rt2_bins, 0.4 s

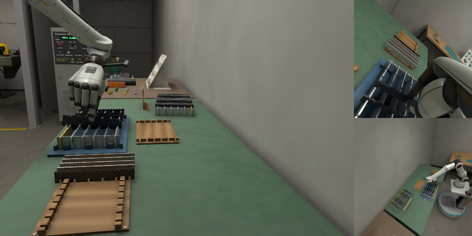R 506 97 90, -13 -6 -99, -29 -95 9, 0, tips 22 56 175, 24 76 178, 9 65 89, -14 61 79, -31 59 72. Base. Camera 482 -863 344, 33 91 -26, 94 -34 2

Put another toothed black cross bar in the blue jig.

0 128 128 124 128 126 128 255 128 128 128 128 128 128 128 128 128 128 128 128 128 128 128 128 128 128
